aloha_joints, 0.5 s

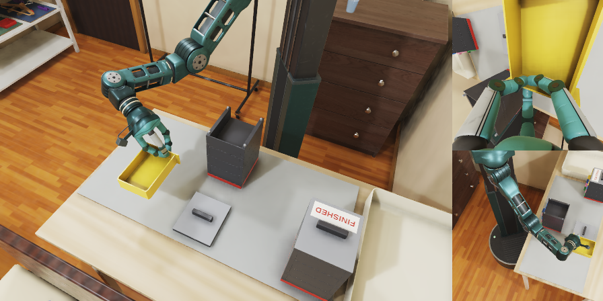R joints -28 39 59 69 -99 111, 409 362 181, -41 29 -86, 33 -84 -44, 0, tips 0 -6 151, 5 3 151, -10 6 152. Torso joints 797. Base. Camera 331 997 900, -11 -65 -76, -99 16 1
[-0.486, 0.678, 1.033, 1.197, -1.733, 1.932, 0.00, 0.000, -0.006, 0.151, 0.005, 0.003, 0.151, -0.010, 0.006, 0.152, 0.797, 0.000, 0.000, 0.000]

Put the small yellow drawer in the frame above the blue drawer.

[-0.486, 0.680, 1.000, 1.193, -1.721, 1.902, 0.15, 0.000, 0.014, 0.138, -0.021, -0.012, 0.129, 0.018, -0.010, 0.130, 0.830, 0.000, 0.000, 0.000]
